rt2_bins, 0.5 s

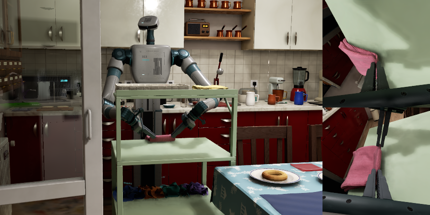R 549 -65 844, -30 73 -61, 90 1 -43, 5. L 550 69 845, -35 -59 -73, 90 -1 -43, 5. Base. Camera 2793 -467 1301, -97 20 -12, 20 98 1

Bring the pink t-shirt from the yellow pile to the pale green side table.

0 142 128 123 127 135 127 255 142 128 123 128 134 127 255 128 128 128
